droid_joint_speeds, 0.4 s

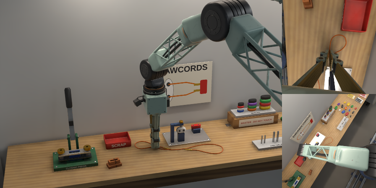R joints -22 58 73 0 49 115, 921 361 877, 0 0 -100, 100 -5 0, 3. Torso joints 158. Camera -685 736 1846, 89 -18 -41, -21 -98 -3

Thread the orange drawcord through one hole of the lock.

[-0.10, -0.18, 0.21, -0.34, 0.03, -0.46, 0.97, 0.000]
